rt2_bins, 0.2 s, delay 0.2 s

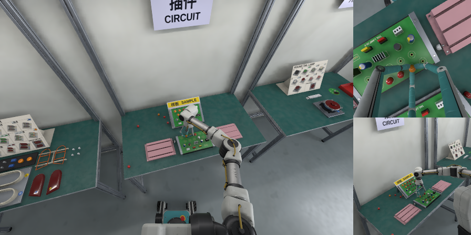R 661 -83 798, -14 7 -99, 71 71 -5, 12, tips 0 -12 198, 11 6 199, -11 7 198. Base. Camera 73 -5 1881, 59 0 -81, 0 -100 0

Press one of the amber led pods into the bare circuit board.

0 128 129 131 128 128 128 190 128 128 128 128 128 128 128 128 128 128 128 128
